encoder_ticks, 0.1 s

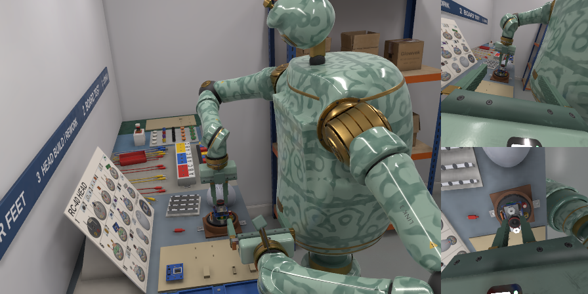R joints 81 47 -104 135 -144 97 -29, 299 -171 100, 0 -1 -100, -100 -2 0, 24. L joints -21 60 -10 129 158 -60 93, 243 144 208, 2 -100 -1, -100 -2 0, 110. Torso joints 375. Base. Camera 380 923 718, -8 -92 -37, -99 11 -7
2971,2581,862,3579,413,3149,1713,24,1805,2732,1933,3514,3842,1368,3111,110,375,0,0,2048

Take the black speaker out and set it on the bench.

2981,2598,906,3570,446,3177,1776,21,1806,2732,1932,3514,3841,1368,3111,110,375,0,0,2048
